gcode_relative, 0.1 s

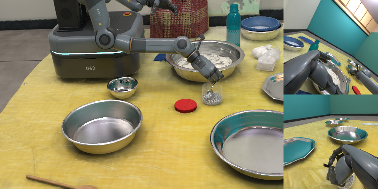R 627 -347 100, 53 31 -79, 43 -90 -7, 0, tips 17 35 107, 24 52 110, 6 44 70, -13 41 62. L 348 110 265, 17 -93 -31, -98 -15 -10, 96, tips 17 13 122, 29 -106 124, 6 -107 125, -18 -107 121. Camera 574 -1864 892, -17 85 -49, 99 14 -9

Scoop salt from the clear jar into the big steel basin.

T1 G91 G1 X2.5 Y3.0 Z3.3 A-1.5 B1.6 C0.3 S0.0
